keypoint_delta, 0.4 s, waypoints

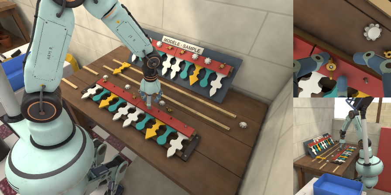R 7 618 574, -1 100 -1, 80 0 -61, 44, tips 0 -31 146, 25 15 147, -25 15 146. Base. Camera 676, -1 71 70, 100 2 0

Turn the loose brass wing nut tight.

R518501468503499498496499504t500502500i500500500m500500500 B500500500
